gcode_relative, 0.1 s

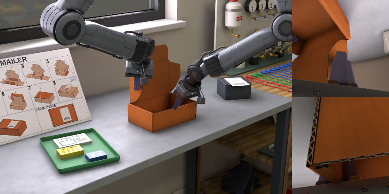R 359 -89 24, 52 12 -85, -22 97 0, 13. L 309 118 159, 54 -14 -83, 41 91 11, 0. Base. Camera -1128 787 659, 85 -42 -32, -44 -90 -1

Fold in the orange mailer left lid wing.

T1 G91 G1 X0.0 Y0.0 Z0.0 A0.0 B0.0 C0.0 S3.4
T2 G91 G1 X3.6 Y-4.7 Z-0.5 A0.0 B0.0 C0.0 S0.5
